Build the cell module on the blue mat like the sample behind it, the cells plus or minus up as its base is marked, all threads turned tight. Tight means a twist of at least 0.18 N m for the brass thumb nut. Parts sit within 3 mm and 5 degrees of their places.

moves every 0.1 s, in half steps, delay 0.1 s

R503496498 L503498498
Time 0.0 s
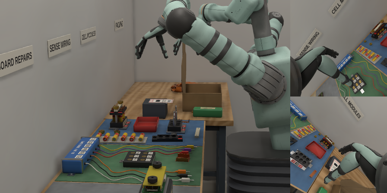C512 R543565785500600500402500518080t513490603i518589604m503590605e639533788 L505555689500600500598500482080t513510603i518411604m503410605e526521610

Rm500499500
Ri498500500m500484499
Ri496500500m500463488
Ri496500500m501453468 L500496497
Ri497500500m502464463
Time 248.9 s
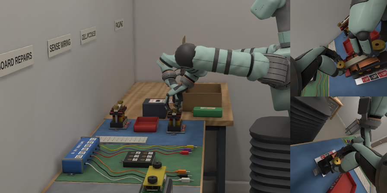C512 R530621777500600500525500403019t513525604i520556605m505557605e591577821 L527621751500600501599500515018t512476604i520445605m505445604e537555684

Rt501510497i500496499m500496498 L500496500498500501500t502483495i499507498
Rt501511497 Lt503484495m500505498
Rt501513496i499495499m500495498 Lt503486496i499506499m500504499
R502496499500520500500t501515495i499493498m500493498 L502496499499518498500t502489497i500504499m500502499
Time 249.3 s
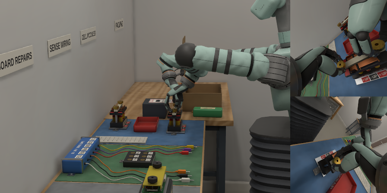C512 R530621777500600500526500403018t513525604i520555605m505556604e591577821 L527621751499600500599501515017t512476604i520445605m505446604e537555684

R502496499500564500500 L502496499499564498500t502490497
R503496500501600502500 L502498499502602499500t501492498i500503499m500501499e494548402
R503496500501614502500 L503498498502614499500
R503496500500614500500t501516495i499493498 L502496499500614500500t502492498
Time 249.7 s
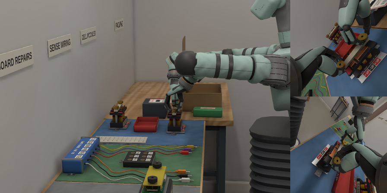C512 R530621777500600501471501404017t513526604i520555605m506556604e597577831 L527621751501600500592499462018t512475604i520444605m505445604e536560672

R501496502498610501500 L502496499500610500500t502491498i499506499m500504499
R503496500498606501500 L502498499502608499500t502489497i499507498m500505499
R503496500500606500500t501515496 L500498500502606499500t501489497i499508498m500506499
R500496500500606500500t500510497i499496499m499495498 L500496500502606499500t501492498i499506499m500504499
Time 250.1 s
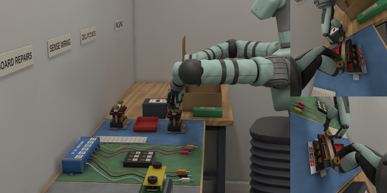C512 R531621777501600500410501456017t513526604i521555605m506556605e604567839 L527621750500600499533499406018t513474604i520444605m505444605e538565656

R500496500501610502500t500504499i500498500m500498500 L501496502502610499500t500497499i500502499m500501499
R498496501501604502500t500500499i500501500m500501500e455466439 L501496502502604499500t500501500i500499500m500499500
R498496501500528503500t500499500i500501500 L503498500502528499500t500501500i500498500m500498500
R503496500498438501500t501500500i500502500m500502500 L503498500500436500500t500501500i500498500m500497500
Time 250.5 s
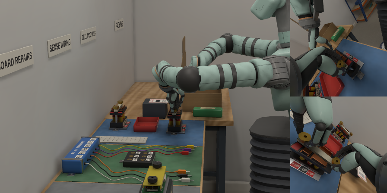C512 R530621776500600501403500526021t512522604i521555605m506556605e596559830 L527621750500600500463500407020t513476604i520442605m505444605e537572660

R507498502499398498500t501500500i500503500m500503500 L506496501498398501500t500502500i500498500m500497500
R505498504497392500500i500503500m500503500 L507496502500394503500t500503500i500497500m500497500
R500498503497394500500i500501500 L504496502501394502500m500499500
R498496501497394500500 L503496500503394500500t500503500i500499500
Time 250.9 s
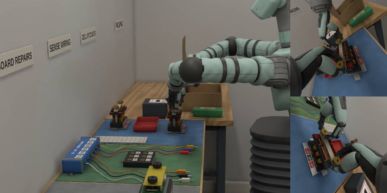C512 R531621777501600501410502455025t514522604i521559605m506560605e603564838 L527621750500600499535499406025t513478604i520440605m505440605e538564656

R499496498496392501500 L501498502502392499500t500503500
R503496498496388501500 L501496502500388500500
R509496496497384500500t499502500i501500500m500496501 L504494499498384501500t500497500i500504500m500504500
R514496492497380500500i503500500 L506492498498382504500
